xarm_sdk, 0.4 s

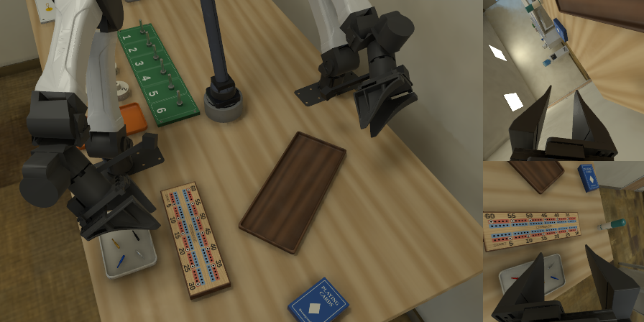R 293 -287 115, 56 34 -76, 82 -11 56, 75. L 316 187 136, 83 -50 -23, 20 66 -73, 42. Camera 710 -328 762, -55 30 -78, 47 88 1
right.set_servo_cartesian([292.6, -286.6, 114.9, 143.4, -19.7, 96.7])
right.set_gripper_position(850)
left.set_servo_cartesian([316.3, 186.6, 136.5, -107.4, 40.5, -132.5])
left.set_gripper_position(476)

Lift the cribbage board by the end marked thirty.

right.set_servo_cartesian([300.0, -263.1, 103.0, 155.2, -1.1, 118.8])
left.set_servo_cartesian([361.0, 91.8, 127.9, -109.6, 30.5, -145.7])
